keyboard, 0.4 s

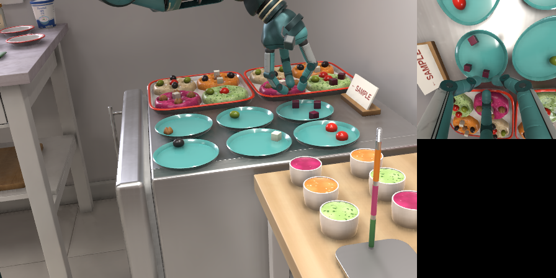R 155 328 1000, 15 99 5, -86 11 51, 24, tips 0 -20 153, 18 10 152, -18 10 153. Base. Camera 1235, -3 41 91, 100 8 0

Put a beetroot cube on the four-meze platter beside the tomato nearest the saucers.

> d6 f3 s5
